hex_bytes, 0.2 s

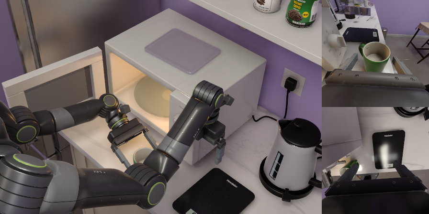R 129 1010 896, 0 100 0, 71 0 -71, 110. L -50 1123 960, 58 42 -70, -77 -1 -64, 104. Camera 1199, 1 69 73, 100 -1 0

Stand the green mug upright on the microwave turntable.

7FF8048018008008000008028188CD8118137F80E3
